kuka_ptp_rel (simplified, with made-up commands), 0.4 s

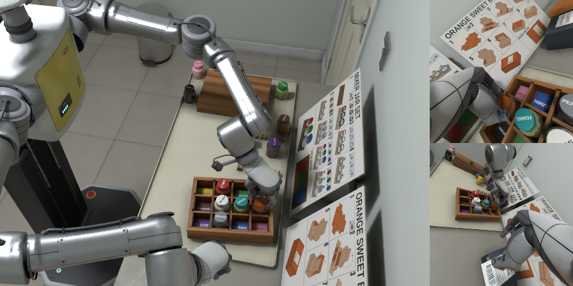R joints 74 91 -75 99 124 -53 -40, 614 -443 194, -1 0 -100, 57 82 -1, 32, tips 13 17 134, 16 84 135, 7 47 80, -11 44 72. L joints 88 16 -84 58 -113 48 -135, 721 -158 80, 3 -2 -100, -90 44 -4, 18, tips 15 -26 134, 17 -71 135, 7 -48 68, -11 -47 60. Torso joints 743. Base. Camera 694 -827 1099, -11 64 -76, 99 16 0

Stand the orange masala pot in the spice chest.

R: GRIP(31.5)
L: PTP_REL {A1 -0.26, A2 -0.20, A3 -0.09, A4 -0.37, A5 -0.09, A6 -0.29, A7 -0.13}
L: GRIP(2.6)
